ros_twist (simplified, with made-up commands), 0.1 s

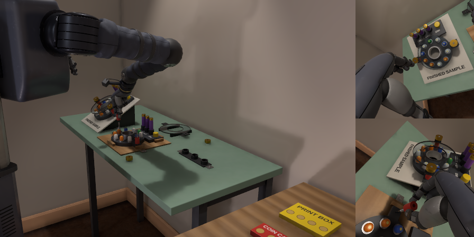R 531 62 104, 0 0 -100, 43 90 0, 5, tips 16 32 124, 17 58 126, 7 45 63, -10 43 56, -22 42 51. L 461 315 273, 1 0 -100, -99 17 -1, 96, tips 15 12 123, 21 -106 124, 4 -106 125, -13 -107 122, -28 -104 102. Base. Camera -576 -920 526, 82 49 -29, 52 -86 1

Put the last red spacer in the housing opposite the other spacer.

right_twist: {linear: {x: 0.006, y: 0.002, z: -0.031}, angular: {x: 0.00, y: 0.00, z: 0.00}}
right_gripper: {position: 0.000}
right_thumb: {thumb_x: 0.000, thumb_y: 0.000, thumb_z: 0.000}
right_index: {index_x: 0.000, index_y: 0.000, index_z: 0.000}
right_middle: {middle_x: 0.000, middle_y: 0.000, middle_z: 0.000}
right_ring: {ring_x: 0.000, ring_y: 0.000, ring_z: 0.000}
right_little: {little_x: 0.000, little_y: 0.000, little_z: 0.000}
left_twist: {linear: {x: 0.000, y: 0.000, z: 0.000}, angular: {x: 0.00, y: 0.00, z: 0.00}}
left_gripper: {position: 0.096}
left_thumb: {thumb_x: 0.000, thumb_y: 0.000, thumb_z: 0.000}
left_index: {index_x: 0.000, index_y: 0.000, index_z: 0.000}
left_middle: {middle_x: 0.000, middle_y: 0.000, middle_z: 0.000}
left_ring: {ring_x: 0.000, ring_y: 0.000, ring_z: 0.000}
left_little: {little_x: 0.000, little_y: 0.000, little_z: 0.000}
cmd_vel: {linear: {x: 0.000, y: 0.000}, angular: {z: 0.00}}
